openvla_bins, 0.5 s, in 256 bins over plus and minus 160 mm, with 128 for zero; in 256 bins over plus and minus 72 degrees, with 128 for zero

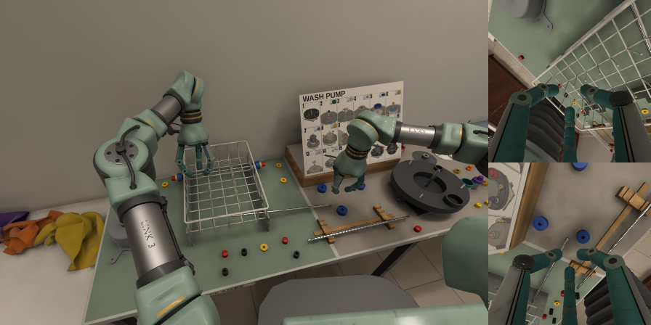R 323 82 770, 0 72 69, 20 68 -71, 27, tips 0 -22 147, 19 11 146, -19 11 147. L -142 21 705, 4 92 40, -4 -40 92, 40, tips 0 28 147, 24 -14 147, -24 -14 147. Base. Camera 1571, -2 -72 -69

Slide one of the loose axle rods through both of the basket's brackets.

106 164 156 126 119 135 49 128 128 128 128 128 128 128 128 128 128 128 128 128 128 128 73 128 128 128 128 128 128 128 128 128 128 128 128
